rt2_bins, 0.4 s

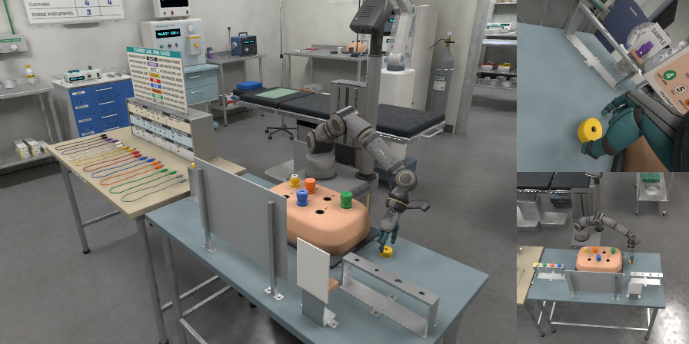R 310 486 37, 0 0 -100, 100 1 0, 36, tips 13 6 105, 13 73 105, 6 36 62. Base. Camera 1272 984 757, -60 -69 -40, -74 67 -4

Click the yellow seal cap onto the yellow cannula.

0 128 127 115 128 128 128 176 128 132 128 128 123 128 128 128 128 128 128 128
